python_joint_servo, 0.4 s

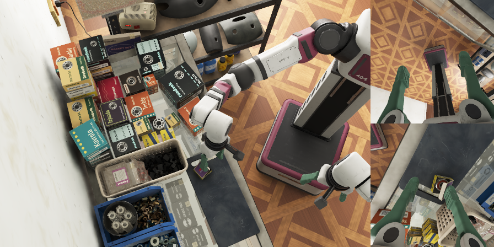R joints 49 51 63 -133 106 -72, 546 -384 63, 22 5 -97, 90 -41 18, 54. L joints 107 -1 12 -157 111 -153, 524 -57 200, 0 0 -100, 0 -100 0, 100. Torso joints 810. Camera 906 -317 1336, -32 -15 -94, -42 91 0
right.servo_j([0.849, 0.888, 1.098, -2.313, 1.852, -1.256])
right.gripper.move(0.054)
left.servo_j([1.874, -0.011, 0.202, -2.736, 1.939, -2.667])
left.gripper.move(0.100)
torso.move(0.810)

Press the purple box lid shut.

right.servo_j([0.824, 0.869, 1.082, -2.307, 1.877, -1.264])
left.servo_j([1.873, -0.011, 0.205, -2.736, 1.941, -2.666])
